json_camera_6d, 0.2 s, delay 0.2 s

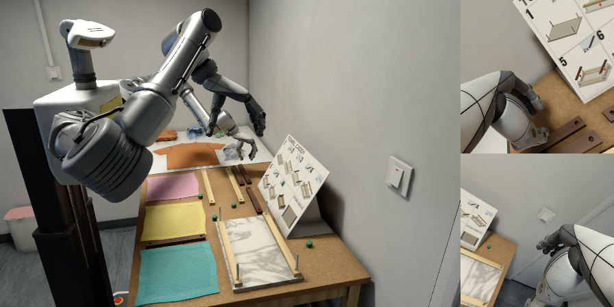R 9 -59 793, 2 92 39, 100 -4 3, 104, tips 9 -10 133, 25 112 135, 7 113 135, -11 113 131. L 82 21 1602, 3 92 39, -98 10 -16, 30, tips 15 -28 134, 25 -74 135, 7 -74 135, -12 -75 132. Base. Camera 771, -2 -92 -39
{"right": {"position": [0.009, -0.059, 0.793], "rotation": [-0.042, -0.390, 0.920, 0.999, -0.037, 0.030], "gripper": 0.104, "thumb": [0.009, -0.010, 0.133], "index": [0.025, 0.112, 0.135], "middle": [0.007, 0.113, 0.135], "ring": [-0.011, 0.113, 0.131]}, "left": {"position": [0.082, 0.021, 1.602], "rotation": [0.188, 0.378, -0.906, -0.982, 0.097, -0.163], "gripper": 0.030, "thumb": [0.015, -0.028, 0.134], "index": [0.025, -0.074, 0.135], "middle": [0.007, -0.074, 0.135], "ring": [-0.012, -0.075, 0.132]}, "base": [0.000, 0.000, 0.000]}

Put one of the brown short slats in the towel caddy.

{"right": {"position": [0.009, -0.059, 0.793], "rotation": [-0.042, -0.391, 0.919, 0.999, -0.036, 0.031], "gripper": 0.104, "thumb": [0.009, -0.010, 0.133], "index": [0.025, 0.112, 0.135], "middle": [0.007, 0.113, 0.135], "ring": [-0.011, 0.113, 0.131]}, "left": {"position": [0.080, 0.048, 1.666], "rotation": [0.190, 0.379, -0.906, -0.981, 0.100, -0.165], "gripper": 0.030, "thumb": [0.015, -0.028, 0.134], "index": [0.025, -0.074, 0.135], "middle": [0.007, -0.074, 0.135], "ring": [-0.012, -0.075, 0.132]}, "base": [0.000, 0.000, 0.000]}
